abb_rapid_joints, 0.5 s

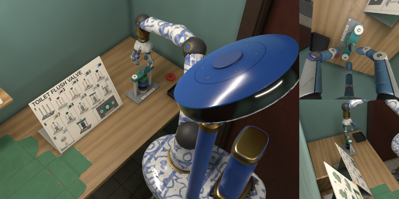R joints -116 -51 -125 74 -41 76 4, 517 -306 226, -2 1 -100, 98 -22 -2, 47, tips 0 -34 147, 26 15 146, -26 15 146. Torso joints 582. Base. Camera -244 680 1472, 37 -50 -78, -80 -59 0
MoveAbsJ [-116.2,-51.4,-124.9,74.3,-41.3,75.8,3.8], vmax, fine, tool0;
g_MoveTo 46.6;
Set_thumb [0.0,-33.8,146.6];
Set_index [26.2,15.0,146.4];
Set_middle [-25.8,15.0,146.1];
Set_torso [581.8];
Set_base [0.0,0.0,0.0];

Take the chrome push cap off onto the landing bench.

MoveAbsJ [-115.7,-52.1,-124.2,75.2,-42.4,74.6,5.3], vmax, fine, tool0;
g_MoveTo 41.7;
Set_thumb [0.0,-29.0,146.8];
Set_index [24.6,14.3,146.8];
Set_middle [-24.8,14.2,147.2];
Set_torso [580.5];
Set_base [0.1,0.0,0.0];
